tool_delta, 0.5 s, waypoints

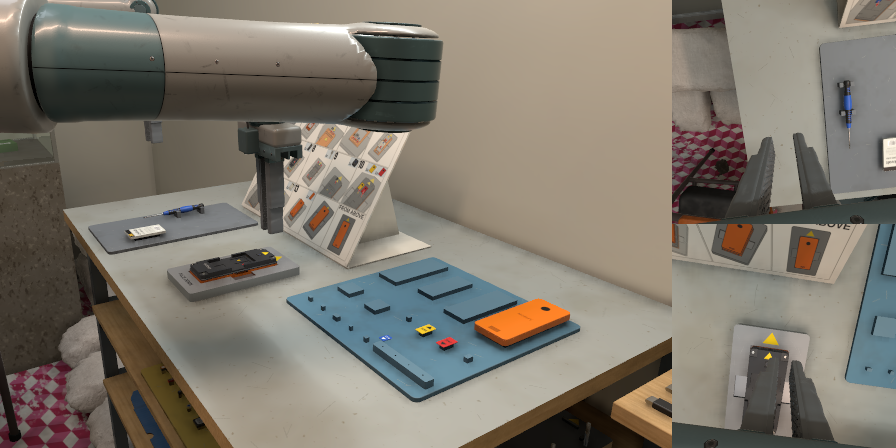R -103 314 904, 0 100 1, 55 0 -84, 14. L -398 245 1284, 1 100 -1, 58 -1 -82, 23. Base. Camera 402, 0 33 94, 100 0 0

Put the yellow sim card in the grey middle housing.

R534641491500499500503 L500501500500500500500
